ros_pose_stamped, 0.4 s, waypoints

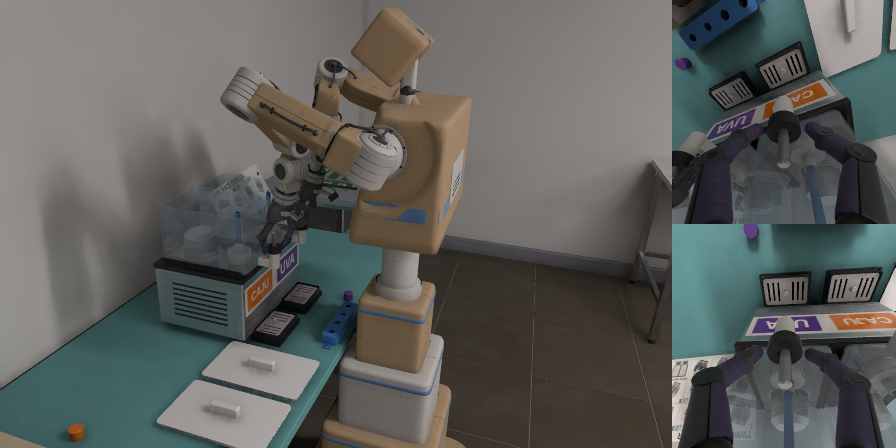R 333 -92 268, 28 -3 -96, 10 100 0, 48, tips 0 -33 146, 0 32 146. L 328 94 269, 25 -11 -96, 39 92 0, 48, tips 0 33 146, 0 -32 147. Base. Camera -260 1303 868, 30 -88 -37, -94 -34 3
right_pose: {position: {x: 0.3327, y: -0.0923, z: 0.2684}, orientation: {x: 0.049, y: 0.989, z: -0.008, w: 0.140}}
right_gripper: {position: 0.0479}
right_thumb: {thumb_x: 0.0000, thumb_y: -0.0325, thumb_z: 0.1461}
right_index: {index_x: 0.0000, index_y: 0.0320, index_z: 0.1461}
left_pose: {position: {x: 0.3284, y: 0.0938, z: 0.2692}, orientation: {x: 0.196, y: 0.971, z: -0.029, w: 0.135}}
left_gripper: {position: 0.0479}
left_thumb: {thumb_x: 0.0000, thumb_y: 0.0326, thumb_z: 0.1459}
left_index: {index_x: 0.0000, index_y: -0.0319, index_z: 0.1470}
base: {forward: 0.0000, left: 0.0000, turn_left: 0.000}

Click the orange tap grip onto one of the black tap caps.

right_pose: {position: {x: 0.3331, y: -0.0978, z: 0.3374}, orientation: {x: 0.048, y: 0.989, z: -0.009, w: 0.139}}
right_gripper: {position: 0.0488}
right_thumb: {thumb_x: 0.0000, thumb_y: -0.0328, thumb_z: 0.1461}
right_index: {index_x: 0.0000, index_y: 0.0324, index_z: 0.1462}
left_pose: {position: {x: 0.3254, y: 0.1051, z: 0.3354}, orientation: {x: 0.193, y: 0.971, z: -0.029, w: 0.136}}
left_gripper: {position: 0.0240}
left_thumb: {thumb_x: 0.0000, thumb_y: 0.0248, thumb_z: 0.1449}
left_index: {index_x: 0.0000, index_y: -0.0217, index_z: 0.1447}
